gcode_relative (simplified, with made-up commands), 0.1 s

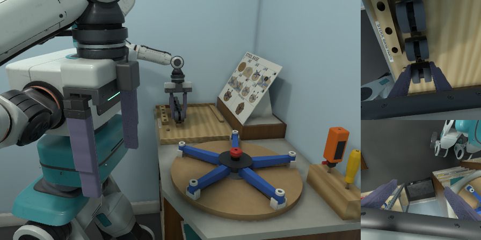R 300 -330 1122, 0 0 -100, 0 100 0, 128. L 207 536 850, 7 -19 -98, 94 35 0, 47. Base. Camera 481 -667 1350, -20 90 -39, 98 22 0

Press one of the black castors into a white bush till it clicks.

T2 G91 G1 X0.1 Y0.1 Z22.0 A0.0 B0.0 C0.0 S37.5
